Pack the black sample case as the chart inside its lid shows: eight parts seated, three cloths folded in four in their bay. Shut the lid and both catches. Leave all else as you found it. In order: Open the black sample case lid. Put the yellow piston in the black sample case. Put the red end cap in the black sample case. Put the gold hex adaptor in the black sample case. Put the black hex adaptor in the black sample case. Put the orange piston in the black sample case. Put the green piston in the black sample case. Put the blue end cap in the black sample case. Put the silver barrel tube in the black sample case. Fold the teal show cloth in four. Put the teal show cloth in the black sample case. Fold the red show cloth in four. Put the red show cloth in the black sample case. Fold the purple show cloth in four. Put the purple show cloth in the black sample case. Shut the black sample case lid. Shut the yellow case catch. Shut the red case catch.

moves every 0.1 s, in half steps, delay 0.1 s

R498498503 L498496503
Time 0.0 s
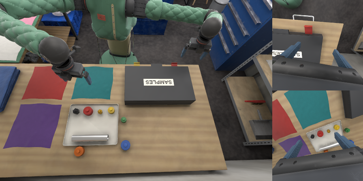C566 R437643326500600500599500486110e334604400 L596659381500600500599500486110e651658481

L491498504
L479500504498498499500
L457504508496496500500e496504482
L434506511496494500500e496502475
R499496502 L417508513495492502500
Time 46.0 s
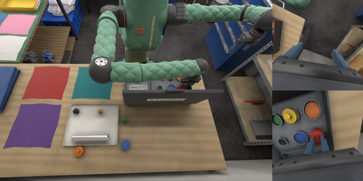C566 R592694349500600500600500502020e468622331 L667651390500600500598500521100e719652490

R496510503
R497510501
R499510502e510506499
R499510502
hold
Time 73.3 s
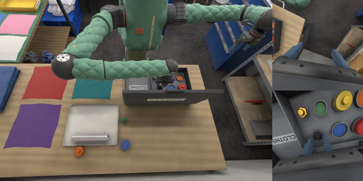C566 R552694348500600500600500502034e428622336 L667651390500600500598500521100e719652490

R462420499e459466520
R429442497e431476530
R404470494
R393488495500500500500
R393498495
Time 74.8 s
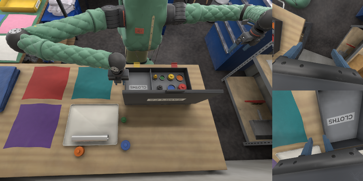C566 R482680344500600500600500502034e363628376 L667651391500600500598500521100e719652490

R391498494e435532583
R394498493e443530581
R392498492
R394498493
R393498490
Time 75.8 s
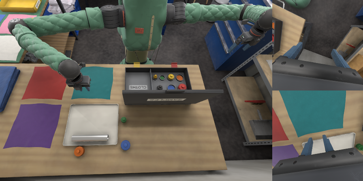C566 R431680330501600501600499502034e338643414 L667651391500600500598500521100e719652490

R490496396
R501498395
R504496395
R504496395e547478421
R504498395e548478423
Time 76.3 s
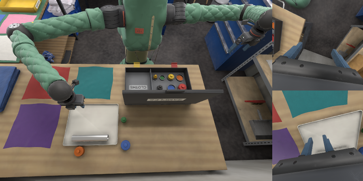C566 R429680303500600501600500502034e345639399 L667651390500600500598500521100e719652490

R504496395e548484426
R506498396e556486421
R505496393e560486421
R505496393
R506496396
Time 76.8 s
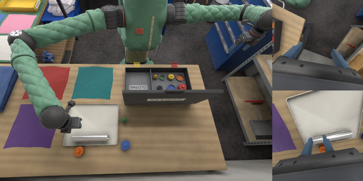C566 R429680275500600501600500502034e357634381 L667651390500600500598500521100e719653490

R506498396
R505504397e571498427
R505516409e569498434
R505534438
R502548471
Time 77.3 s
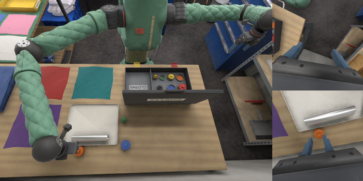C566 R430683250500600501600500502034e373633364 L667651390500600500598500521100e719652491

R502540492
R501526498
R502510501
hold
hold
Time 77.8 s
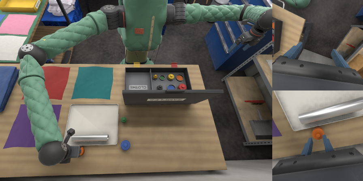C566 R431691248500600500600500502034e375637362 L667651391500600500598500521100e719653491

R499498502
hold
R499504502
R499510502
R499520502
R499528502
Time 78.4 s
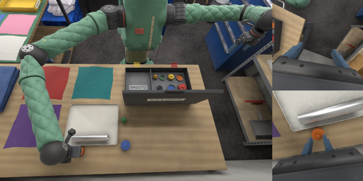C566 R431693247500600500600500502034e375637362 L667651390500600500598500521100e719653491

R499530502
R499522502
R499514502e510504490
R499508502
hold
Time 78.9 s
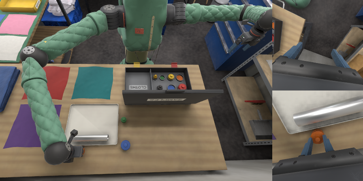C566 R431699247500600500600500502034e375640361 L667651390500600500598500521100e719653491

R499502502
hold
R499498502
R499496502500500500492
hold
hold
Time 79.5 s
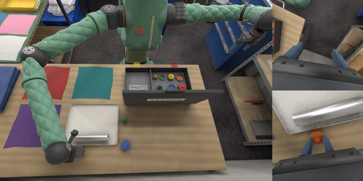C566 R431699247500600500600500502034e375639361 L667651390500600500598500521100e719653491

R498498503500500500492
hold
R497498501500500500492
hold
R499498502498500499494
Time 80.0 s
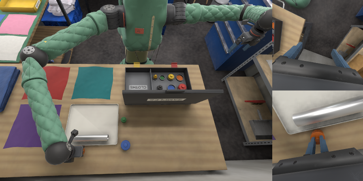C566 R431699247500600500600500502015e375639361 L667651390500600500598500521100e719653491

hold
R498498503500500500494
hold
hold
R497484501
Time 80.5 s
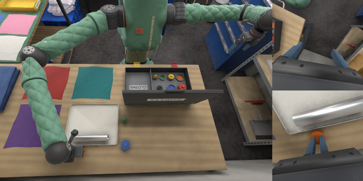C566 R431699248500600500600500502014e375640361 L667651390500600500598500521100e719653491

R498468503
R499446522
R499438547
R496450576e462482538
R494470596e451492550
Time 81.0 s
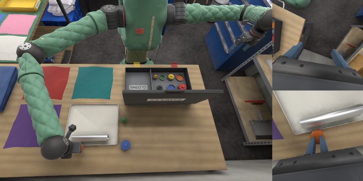C566 R431689254500600499600500502014e372637365 L667651390500600500598500521100e719653491

R495482603e448500556
R495486607e450504557
R497484608e452508558
R497484608e452510560
R499484605e460506555
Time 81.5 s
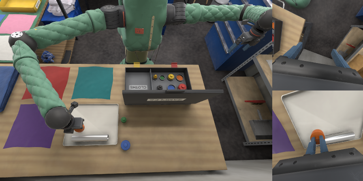C566 R430685281500600499600500502014e357636381 L667651391500600500598500521100e719653491

R498484606e460508558
R497484608e462510559
R496484605e465510558
R497484604e468510558
R498486606
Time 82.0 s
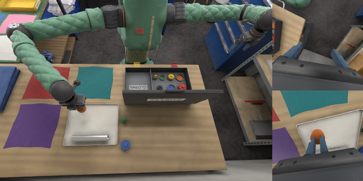C566 R430681308500600499600500502014e345638399 L667651391500600500598500521100e719653491

R501484608
R507484605
R525484599
R546488590
R571492570e508484482
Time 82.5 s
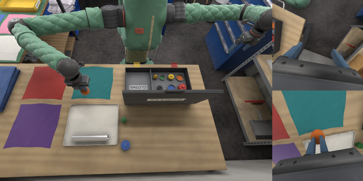C566 R433678334500600499600500502014e338642414 L667651391500600500598500521100e719652490

R589494550
R599494535
R603498526
R605498522
R605498522e554464411
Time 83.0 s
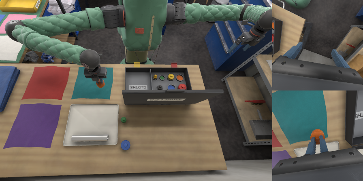C566 R457677345499600500600501502014e343637403 L667651390500600500598500521100e719652490

R603498521e557460415
R605496522e566462411
R601496520e572468412
R603498521e577468412
R601498520e582470415
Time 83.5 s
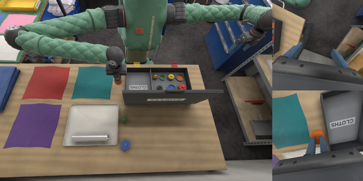C566 R484677350499600500600501502014e360627380 L667651390500600500598500521100e719652490

R603498521e591470416
R603496521e596474419
R598498521e596474428
R600498522e601474431
R600496522e606478433
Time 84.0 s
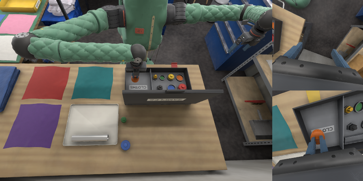C566 R511677355499600500600501502014e383618360 L667651390500600500598500521100e719652490

R601496520e608480439
R601498520e609482444
R600498522e613480451
R600496522
R598496521
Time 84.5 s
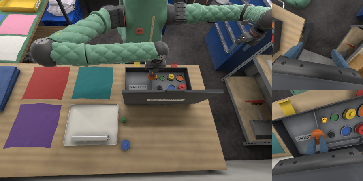C566 R538677360499600500600501502014e411611345 L667651390500600500598500521100e719652490

R601498520
R601498520
R600498522e617492476
R600496522e613490483
R602496523e615494487
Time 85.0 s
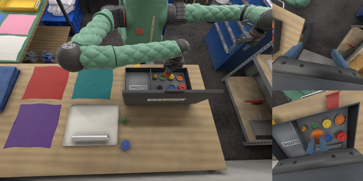C566 R565677365499600500600501502014e440608337 L667651390500600500598500521100e719652490

R603500521e616502489
R599506519e611504494
R580530517
R557556513
R530566508
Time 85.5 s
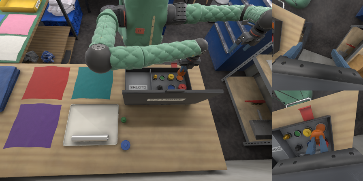C566 R590681370499600500600501502014e468607336 L667652390500600500598500521100e719652490

R508558502
R497544501
R496528503
R499510502
hold
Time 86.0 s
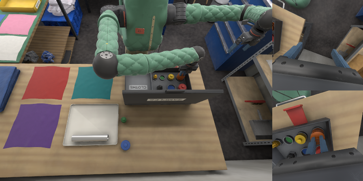C566 R592694371500600500600500502014e474615333 L667651390500600500598500521100e719652490

hold
hold
R496498503
R496500503
R496502503
R497504501
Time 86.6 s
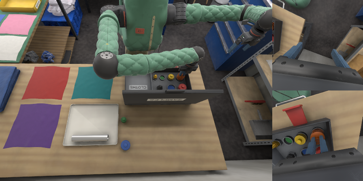C566 R592694371500600500600500502014e474615333 L667651390500600500598500521100e719652490

R499508502
R499508502
R498510503
R497510501
R497510501
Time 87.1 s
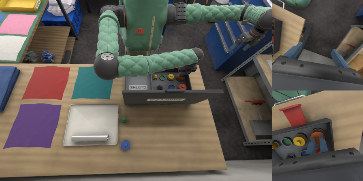C566 R592697371500600500600500502014e474617333 L667651390500600500598500521100e719652490

R499508502
R499504502
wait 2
R499500502500500500510
R499498502
R499496502
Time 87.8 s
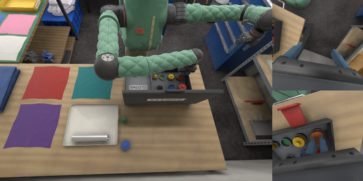C566 R592698371500600500600500502014e475618333 L667651390500600500598500521100e719652490

hold
hold
hold
hold
hold
R499482502500500500510e503492502
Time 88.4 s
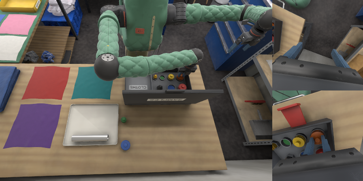C566 R592698371500600500600500502024e475618333 L667651390500600500598500521100e719652490

R496464503e502482505
R495436502e493470508
R487418499498496499500
R459422491498486499500
R425446486498476499500
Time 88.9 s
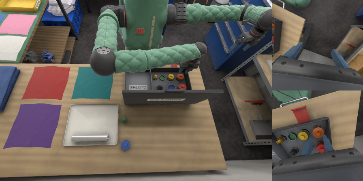C566 R590685371500600499600500504034e472611335 L667651390500600500598500521100e719652490

R404472478497468498500
R398490477497464498500e397516500
R396498476498464499500e397522504
R395496475498464499500e389524509
R394496477497464498500e386528514
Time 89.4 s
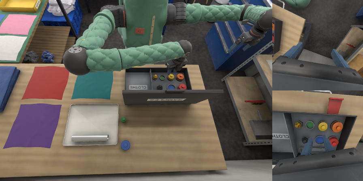C566 R566680364502600498594499533034e446611335 L667651390500600500598500521100e719652490

R395496478497464498500e388530520
R396498476497464498500e390532525
R396498476496464500500e388532531
R396496476496464500500e387530538
R394498477498462499500e388536545
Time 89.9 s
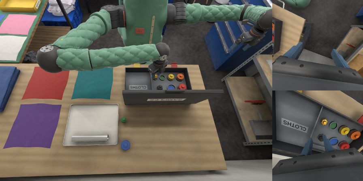C566 R539680358506600495578498562034e414618342 L667651390500600500598500521100e719652490

R396496476498464499500e392534549
R398498477497464498500e395534556
R401498476497464498500
R401498476497464498500
R402498475497464498500
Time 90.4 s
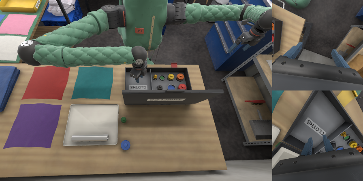C566 R513679351509599495554499584034e384626357 L667651391500600500598500521100e719652490

R405498474498464499500
R409498474498464499500e429530566
R413498474499464497500e435522567
R412500473499462497500
R413500474499462497500
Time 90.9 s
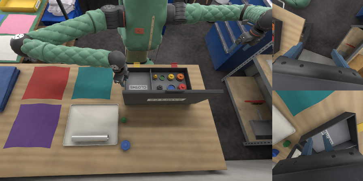C566 R489679344513599498523499597034e362635375 L667651390500600500598500521100e719652490

R414500473499464497500
R418500470499464497500
R424500464500464496500
R433500456500464496500e478514531
R445500444499464497500e491506511
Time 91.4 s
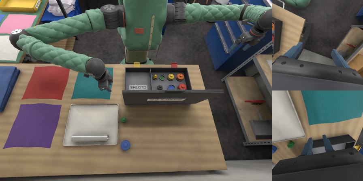C566 R468680335517599503490499599034e349642392 L667651391500600500598500521100e719652490

R458500433499464497500e506504490
R473504418500464496500e520502468
R484504406500464496500
R494504400500466496500
R501504400500466496500
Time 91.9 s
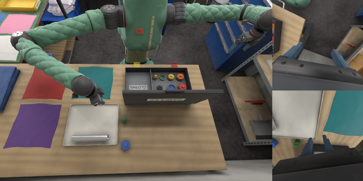C566 R460681314519598509458499591034e351643389 L667651390500600500598500521100e719652490

R508504399502466497500
R519506405499468497500e561500424
R546514427499472497500e565500424
R572520453499476497500e569502426
R591524480498482499500e569508431
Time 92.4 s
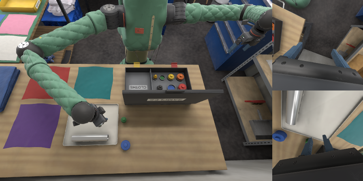C566 R467684291518597516434500575034e364643372 L667651390500600500598500521100e719652491

R594524500497488501500e559508444
R581520511500492500500e552510453
R565516511500494500500e545508461
R543510506e531508474
R525504505e521506482
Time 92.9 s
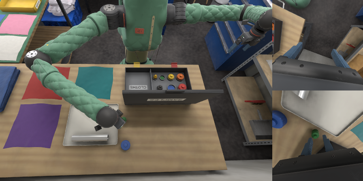C566 R487690291516597518427499569034e378645359 L667651390500600500598500521100e719653491

R510500503e513504489
Re508502493
R499498502
hold
hold
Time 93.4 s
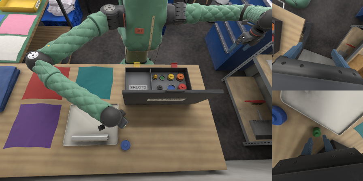C566 R490691291516597518427500569034e380645357 L667651391500600500598500521100e719653491

R499502502
R501510503
R503520504
R504526505
R504528505
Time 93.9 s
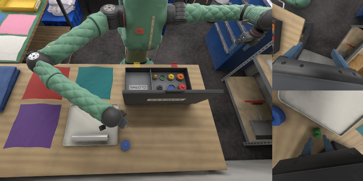C566 R491694291516597518427500569034e380646357 L667651390500600500598500521100e719652491

R503524504
R501514503
R501506503
R501502503
hold
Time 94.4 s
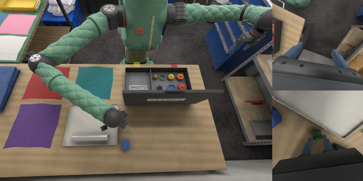C566 R492699292516597518427500569034e380649357 L667651390500600500598500521100e719652491

hold
hold
R497498501500500500492
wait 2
R499498502498500499492
hold
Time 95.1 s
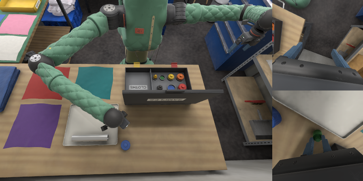C566 R492699292516597518427500569026e380649356 L667651390500600500598500521100e719652491

R498496503500500500492
hold
R497498501500500500494
hold
R499498502501500498494
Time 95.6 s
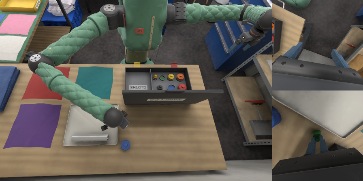C566 R492699292516597517427500569015e380649357 L667651390500600500598500521100e719652491

hold
hold
R494484499
R489466496e504486497
R474442492e498472503
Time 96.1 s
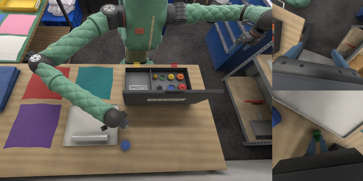C566 R492698292517597518427500569014e380649357 L667651390500600500598500521100e719652491

R458428493500504500500
R432436494500510500500
R414454502500516500500
R402468511500522500500e443496553
R407472523500524500500e443492557
